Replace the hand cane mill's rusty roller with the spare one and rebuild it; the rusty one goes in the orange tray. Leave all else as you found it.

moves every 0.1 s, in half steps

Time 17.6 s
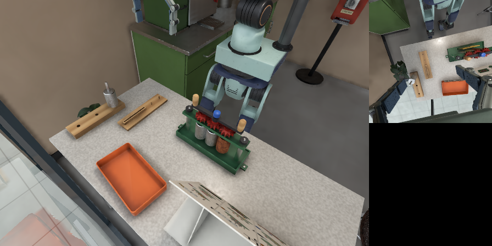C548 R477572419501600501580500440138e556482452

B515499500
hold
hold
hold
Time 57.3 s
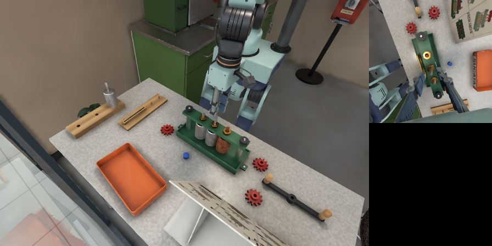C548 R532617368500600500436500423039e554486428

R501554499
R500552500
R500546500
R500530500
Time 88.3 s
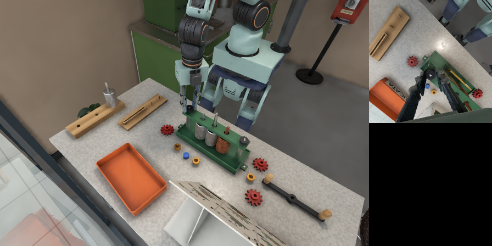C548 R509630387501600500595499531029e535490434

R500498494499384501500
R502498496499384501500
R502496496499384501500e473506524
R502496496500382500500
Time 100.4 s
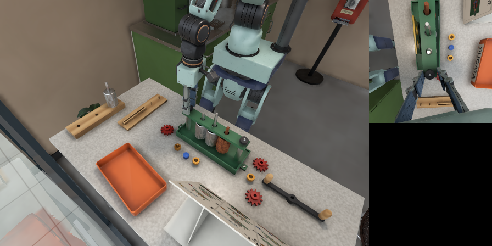C548 R509629387500600500446500416040e547489425

R501502501500610500500
R500500500500608500500
R500500500500610500500
R500502500500610500500
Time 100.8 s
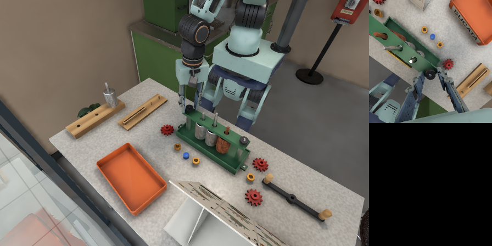C548 R509629387500600500404500473040e551490421

R500502500500586500500
R500500500500540500500
hold
R500500500500500500500
hold
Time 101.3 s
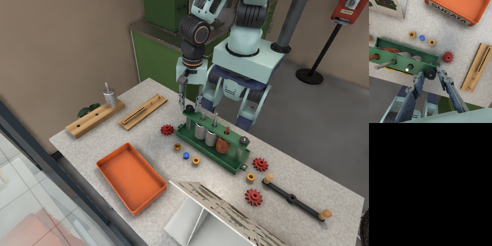C548 R509629387500600500401500512040e553490419

R500500500500500500481
hold
hold
hold
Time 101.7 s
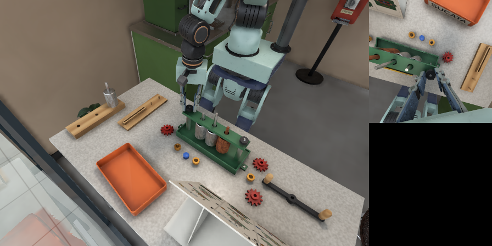C548 R509629387500600500401500512029e553490419

hold
R500500500500500500492
R500500500500474500500
R500500500500430500500
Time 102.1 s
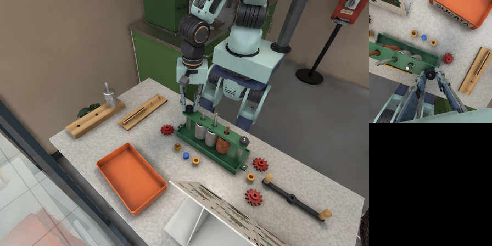C548 R509629387500600500400500497028e553490419

R500500500500400500500
R500500500501390501500
R500500500501390501500
R499500499500390500500
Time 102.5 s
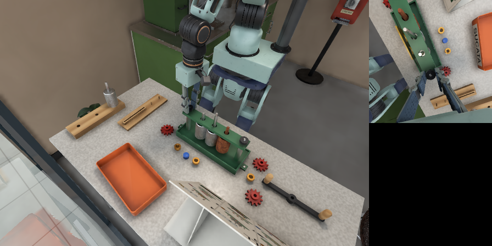C548 R509629387500600501426500433028e549489423

R497500500500388500500
R496500498499388501500
R496500498500390500500
R497500497500390500500
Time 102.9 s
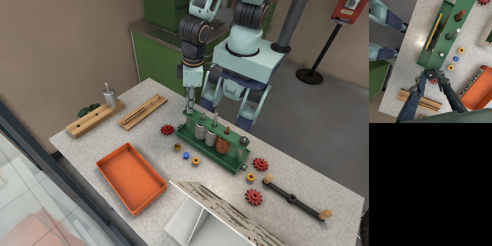C548 R509629387501600501511500401028e545489426

R496500496499390501500
R496500496499388501500
R496500496499388501500
R496500496499390501500
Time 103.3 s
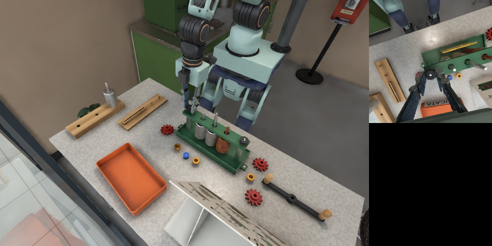C548 R509629388500600500582500442028e541489429

R497500494499390501500
R497500494499390501500e476502519
R497500494499388501500
R499500493499388501500
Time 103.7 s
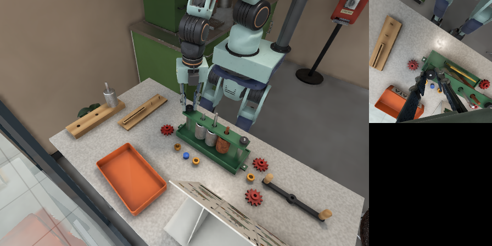C548 R509629388500600500598499522028e537489433

R499500493500390500500
R500500494500390500500
R500500494499390501500
R500498494499388501500
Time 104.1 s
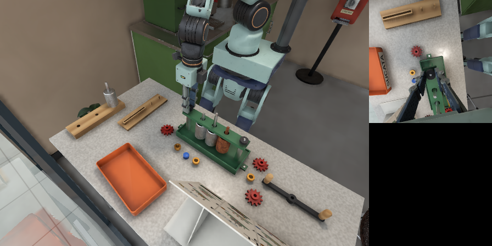C548 R509629387500600501549499587028e532490437

R502496496500388500500
R502496496500390500500
R502494496500390500500
R502494496500390500500
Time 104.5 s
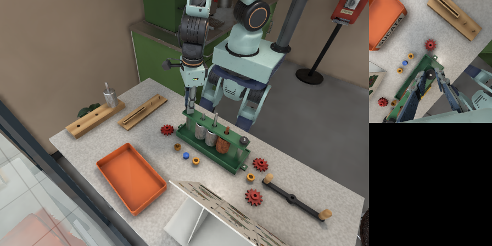C548 R509629387500600500469500595028e527491441

R501492499500390500500
R501492499501388499500
R501492499501414499500
R500498500500458500500
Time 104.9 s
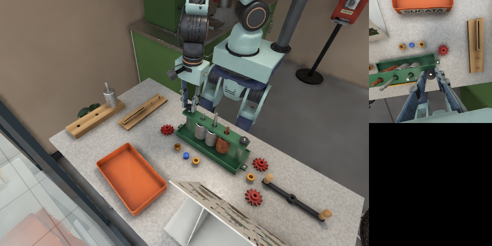C548 R509628387500600500415500553028e522493445

hold
hold
hold
R500482500500500500490
R500462500500506500500
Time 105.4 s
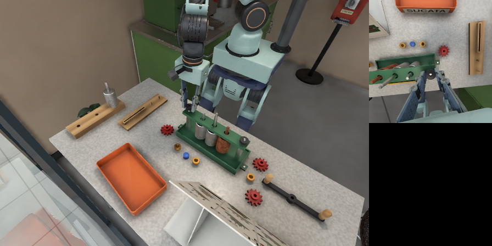C548 R509628387500600500414500551028e522493447

R496458504500540500500
R490466509499576499500
R478484517499600499500
R466502525500612500500
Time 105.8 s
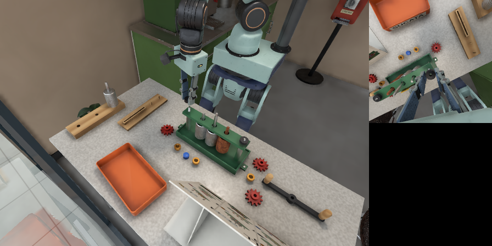C548 R506619389500600500449500586028e530489448

R457522528500614500500
R455538530500616500500
R453554534500616500500
R453564534500616500500
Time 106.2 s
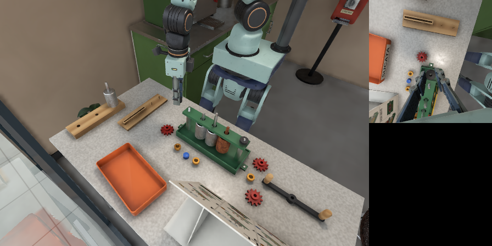C548 R496627395501600500534500594028e527491444

R454576533500616503500
R456584532500616503500
R460592528500616500500
R468596524500610500500
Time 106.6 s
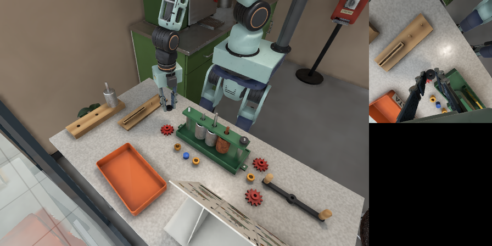C548 R488643401501600500590500544028e516499435

R479588516500592503500
R488570508500570503500
R497548503501538501500
R500530500500512500500
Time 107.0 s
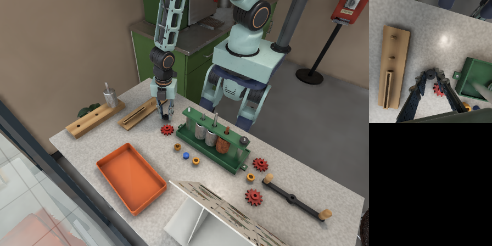C548 R484662405500600500598500482028e509510425

R501514499
hold
hold
R501508501500500500516
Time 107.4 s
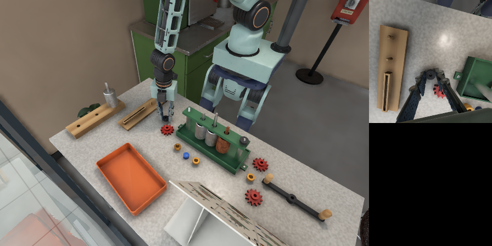C548 R484663404500600500598500480028e509510424

hold
hold
R499500499
hold
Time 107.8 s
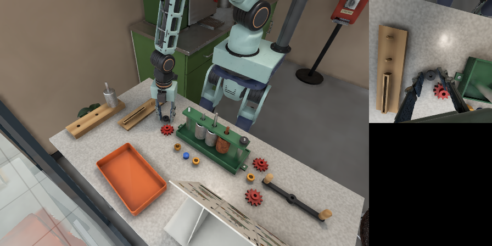C548 R484664405500600500598500480044e508511424

hold
R500486500
R500464500
R501444499500506500500
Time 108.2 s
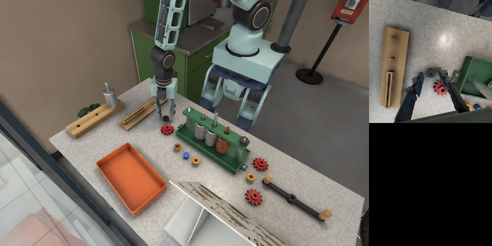C548 R484660404500600500598500481044e510508426

R504434499500520500500
R510422493500538500500
R519408485499552499500
R530402476499562499500
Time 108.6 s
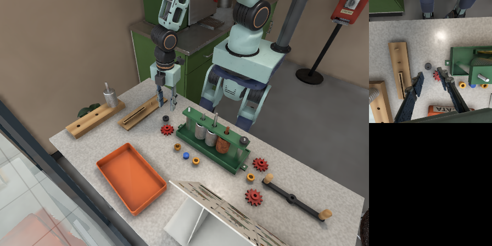C548 R486643403499600499590500456044e523497430

R540406470501568499500
R552414459501572499500
R561424451499576499500
R568436447499578499500
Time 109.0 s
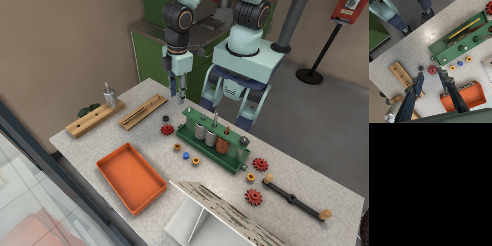C548 R497624395499600500554500416044e542488432

R572444443500578497500
R577454439500578497500
R580464436499582499500
R583474434499582499500
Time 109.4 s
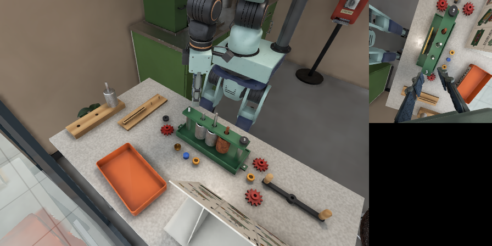C548 R516612380499600500490500401044e554484434

R584480432499584499500
R584488432500584497500
R584496432499586499500
R586506434499590499500
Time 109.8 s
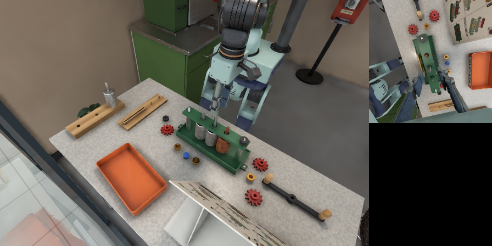C548 R534610365499600501432500427044e560485430

R586514434497594497500
R580526436497598497500
R573540440499606499500
R556546455499598499500
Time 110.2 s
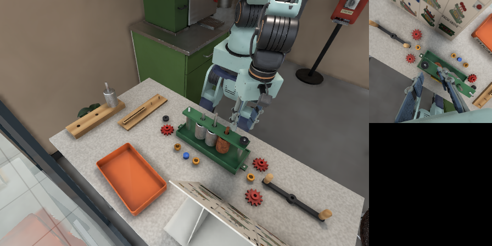C548 R549616353500600501401500484044e566489418

R534542475499576499500e545524457
R515534489499556499500e561524466
R506518495497530500500e548516481
hold
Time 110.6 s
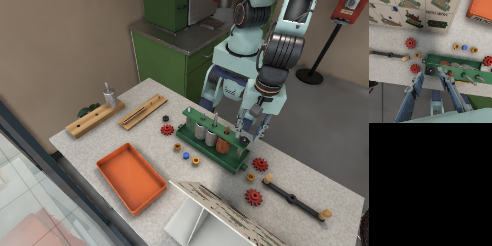C548 R555623349500600500404500527044e577494411

R499500501
R499500501500500500500
hold
R500506500
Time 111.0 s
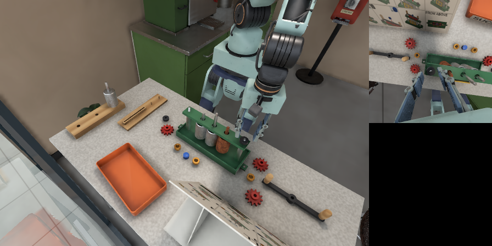C548 R554623349500600500404500527044e577494411

R500528500e514514479
R499546501e524524467
R500536500e521520476
R500516500e512512489
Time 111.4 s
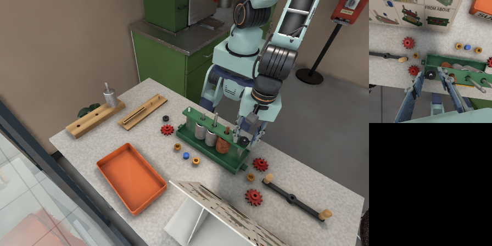C548 R554630349500600500404500527044e581498406

Re506504497
hold
hold
R500500500500500500460
R500500500500500500460
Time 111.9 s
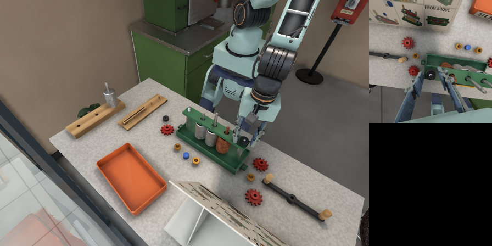C548 R554631349500600500404500527044e581498406

R500500500500500500460
R500500500500500500462
hold
hold
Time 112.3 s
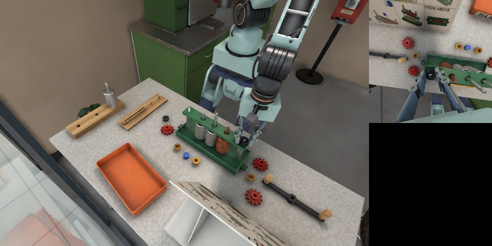C548 R554631349500600500404500527029e581498406

hold
hold
R500500500500452500500
R500500500500402500500
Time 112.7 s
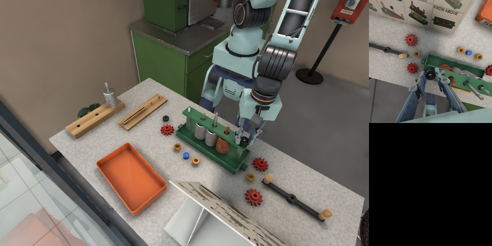C548 R554631349500600500401500513029e580498406

R499500501500384500500
R499500501500384500500
R499500501501386501500
R497500500500384503500
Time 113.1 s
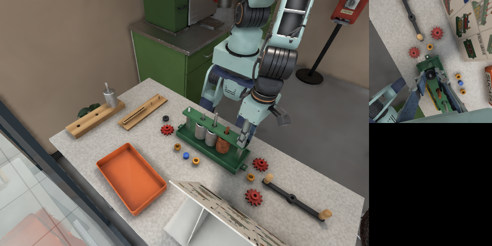C548 R555631350500600500426501433029e573496407

R497500500499382501500
R496500498500384500500
R496500498499384501500
R494500497499384501500
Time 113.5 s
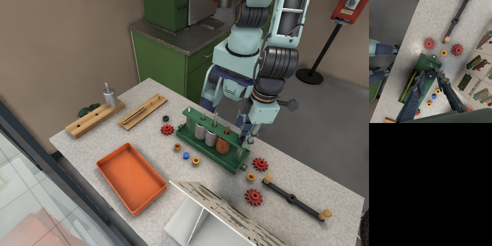C548 R555630350500600501505501400029e566495408

R494500497500384500500
R494500497500384500500
R496500496499384501500
R496500496499386501500
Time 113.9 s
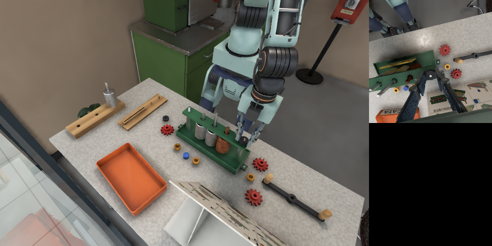C548 R555630350500600501580500440029e559495409

R495500494499384501500
R496500493499384501500
R497500494499384501500
R497500494499384501500
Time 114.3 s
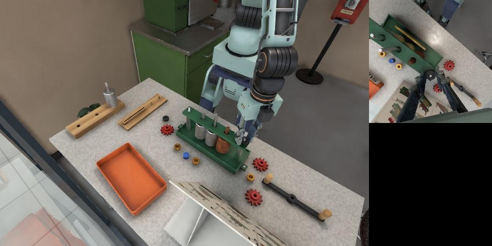C548 R554630350500600501594499534029e551496410

R499500493499384501500
R500500494499382501500
R500500494499384501500
R502500496500386500500
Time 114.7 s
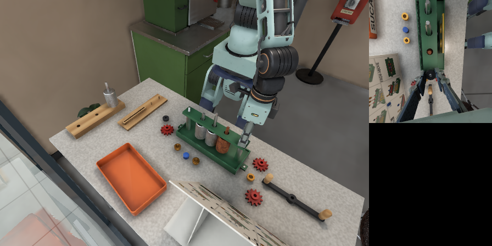C548 R554630350500600501535499594029e544497410

R502500496500384500500
R502498496500382500500
R501498499500384500500
R501496499500386500500
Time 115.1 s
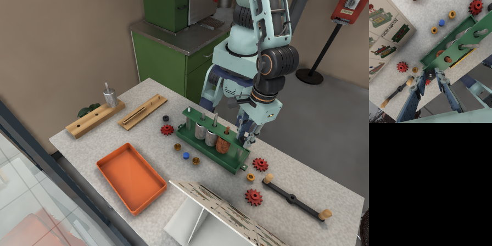C548 R554630350500600500450500587029e536500411

R501494499501384499500
R501494501501382499500
R501494501500384500500
R500494503500392500500e454524506
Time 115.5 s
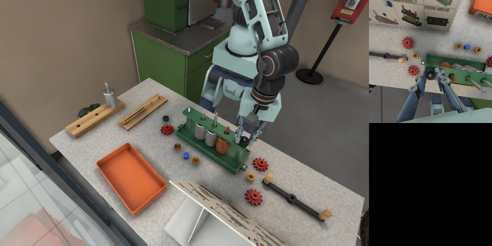C548 R554630349500600500401500517029e527504412

R499494501500432500500
R499494501500476500500
hold
hold
R499494501500502500511
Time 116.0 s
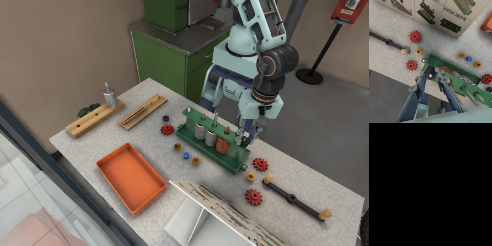C548 R554630349500600500400500497029e522507412

hold
hold
hold
hold
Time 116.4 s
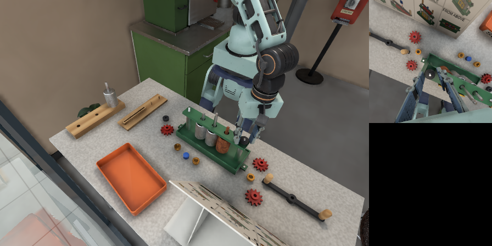C548 R554629349500600500400500498040e523506413

hold
R501500501500526500500
R500500500500572500500
R500500500500604500500
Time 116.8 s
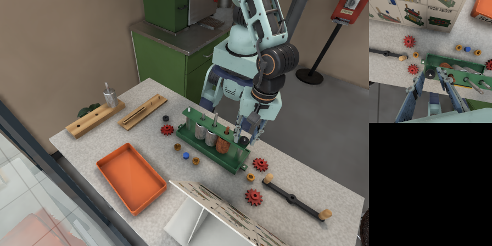C548 R554629350500600500402500522040e525504413

R500500500500616500500
R499500501500616500500
R500500500500614500500
R500500500500616500500
